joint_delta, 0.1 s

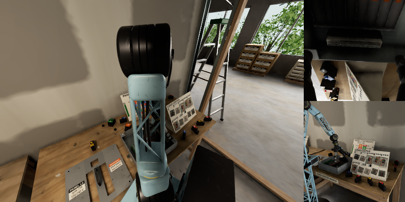R joints 41 9 -20 142 -25 21 -17, 226 -401 143, -9 -25 -96, 93 -36 0, 152, tips 0 -93 176, 30 125 157, 0 90 178, -30 125 157. Torso joints 526. Base. Camera -13 128 836, 44 -70 -56, -84 -53 0

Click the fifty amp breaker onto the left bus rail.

R483507521485518515499500t500505500i500500500m500495500r500500500 B500500500
